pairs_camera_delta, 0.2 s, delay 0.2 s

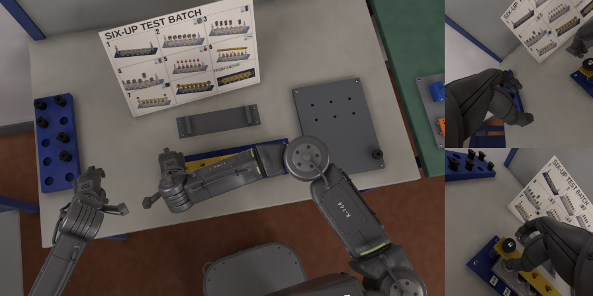R -141 60 1077, 1 26 97, -31 -92 24, 47, tips 11 13 104, 21 71 105, 6 74 106, -8 35 49, -18 34 44. L -301 101 993, 0 25 97, 30 92 -24, 52, tips 12 -7 104, 20 -71 105, 5 -72 105, -9 -34 55, -18 -33 50. Base. Camera 1170, 0 -25 -97

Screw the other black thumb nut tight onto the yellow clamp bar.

R: position x=+103 y=-14 z=-12 rotation rx=-0.3 ry=-2.3 rz=-9.8 grip=+7 thumb thumb_x=+1 thumb_y=-7 thumb_z=+0 index index_x=-1 index_y=+2 index_z=+0 middle middle_x=+0 middle_y=-1 middle_z=+0 ring ring_x=+0 ring_y=-1 ring_z=+5 little little_x=+0 little_y=-1 little_z=+5 | L: position x=+0 y=-1 z=+0 grip=+1 thumb thumb_x=+0 thumb_y=+0 thumb_z=+0 index index_x=+0 index_y=+0 index_z=+0 middle middle_x=+0 middle_y=+0 middle_z=+0 ring ring_x=+0 ring_y=+0 ring_z=+0 little little_x=+0 little_y=+0 little_z=+0 | base forward=+0 left=+0 turn_left=+0.0
